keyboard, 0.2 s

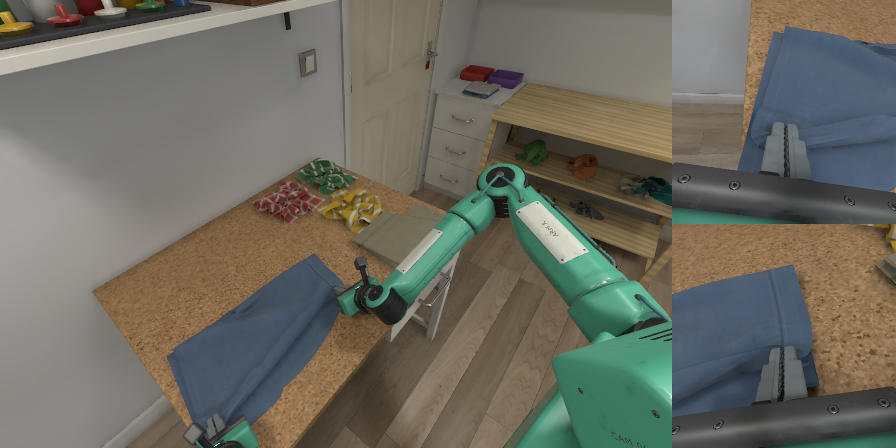R -22 738 564, -51 57 64, 78 1 62, 3. L -281 737 235, -51 56 65, 78 0 62, 2. Base. Camera 1555, -3 66 75, 100 4 0

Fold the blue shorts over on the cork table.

R> d1 s2 L> d4 s4 z2
